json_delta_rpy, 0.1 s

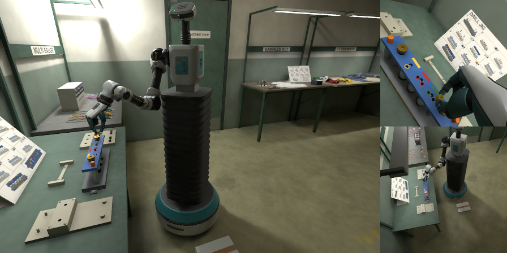R 579 -256 176, 1 0 -100, 87 -48 1, 3, tips 15 34 124, 16 58 126, 6 45 63, -10 42 56, -22 41 51. Base. Camera 1258 470 555, -87 -31 -38, -33 94 0

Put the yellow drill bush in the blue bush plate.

{"arm": {"position": {"x": 20.0, "y": 12.8, "z": 3.6}, "rotation": {"roll": -0.1, "pitch": 0.0, "yaw": 2.4}, "grip": 0.00}}
